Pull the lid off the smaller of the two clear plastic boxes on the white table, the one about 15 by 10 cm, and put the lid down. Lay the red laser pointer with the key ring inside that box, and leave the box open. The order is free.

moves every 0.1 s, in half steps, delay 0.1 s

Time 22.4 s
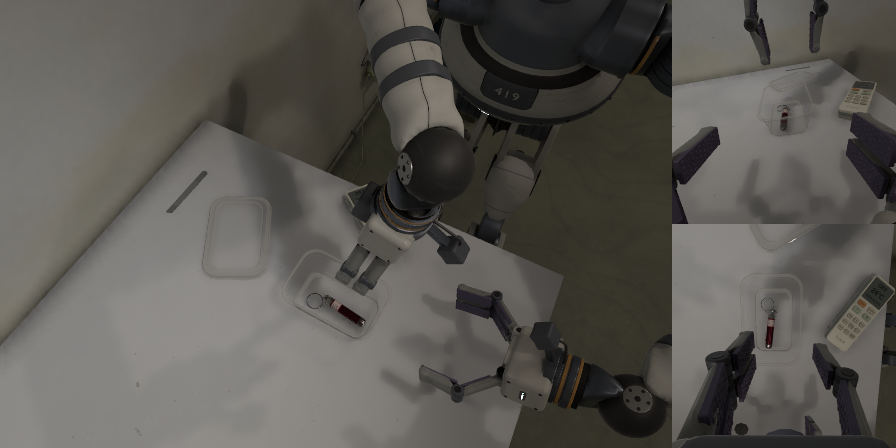C558 R513647330480597510549501587061e514581390 L538663309415524546550515585120e637633325

hold
hold
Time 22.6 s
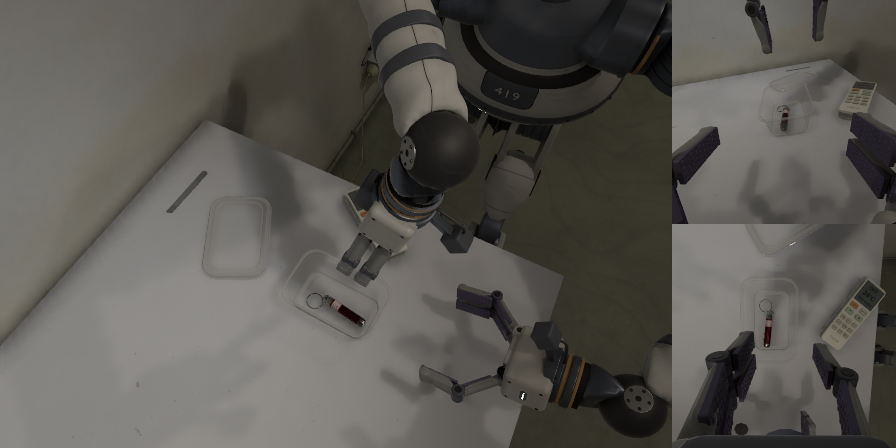C558 R513644330480597511549500587061e515579390 L538663309415524546550515585120e637633325

hold
hold
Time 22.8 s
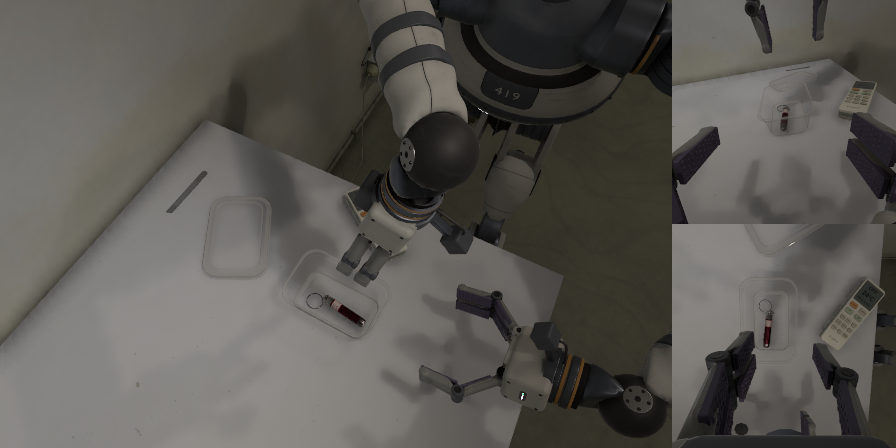C558 R513644330480597511549500587061e515579390 L538663309415524546550515585120e637633325

hold
R500500500
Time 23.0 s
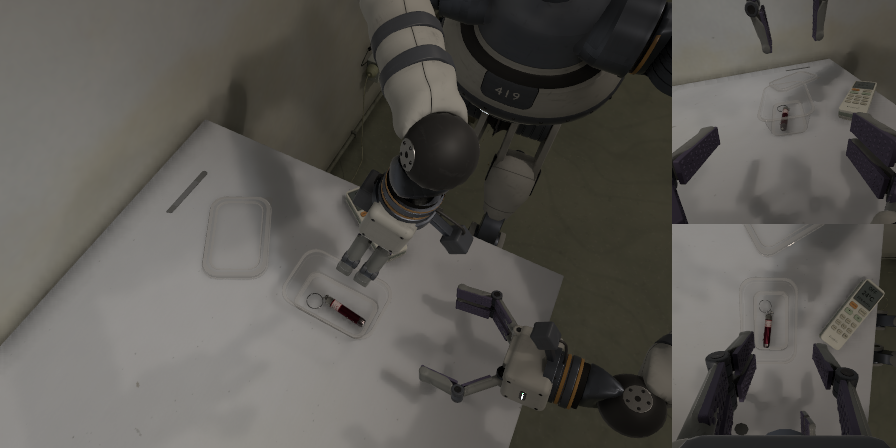C558 R513644330480597511549500587061e515580390 L538663309415524546550515585120e637633325

hold
hold
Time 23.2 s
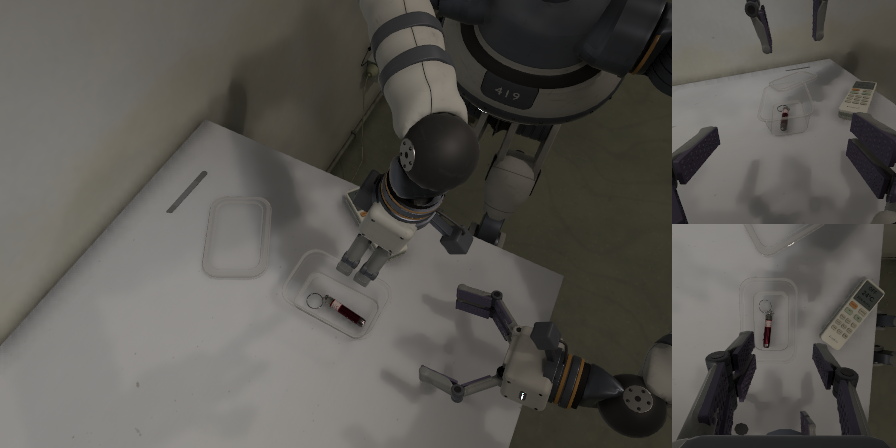C558 R513644330480597511549500587061e515580390 L538663309415524546550515585120e637633325

hold
hold
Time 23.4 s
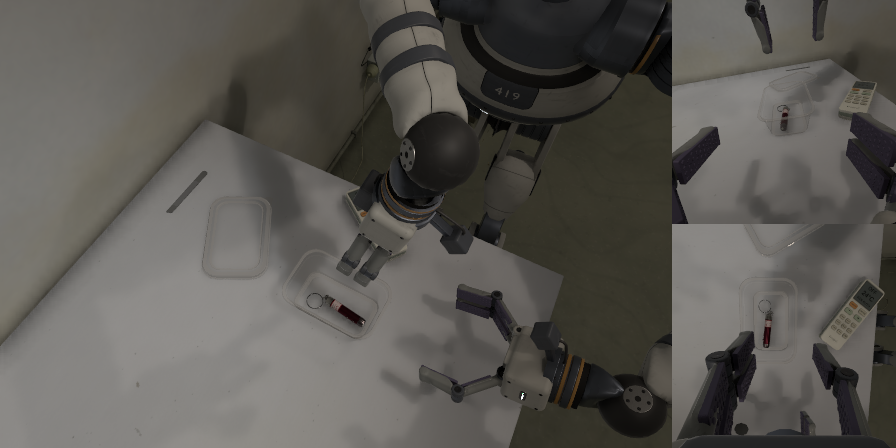C558 R513644330480597511549500587061e515580390 L538663309415524546550515585120e637633325

done
